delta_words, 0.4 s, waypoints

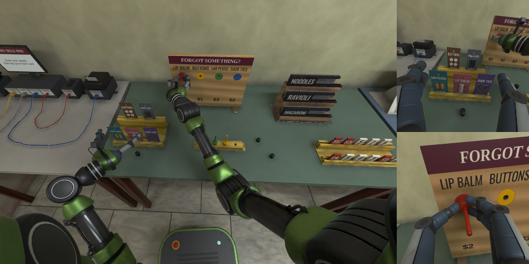R -83 492 684, 12 2 99, 99 0 -12, 9, tips 0 -13 144, 12 13 146, -12 14 146. L -302 520 367, 4 17 98, 100 0 -4, 126, tips 0 75 145, 12 -74 147, -12 -74 147. Base. Head -3 54. Camera 703, 0 81 59, 100 0 0

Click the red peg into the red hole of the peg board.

R right 2 up 1 away 14 tipaway 0 close 9t500528484i500475488m500475488 L away 1 tipaway 0 B500500500
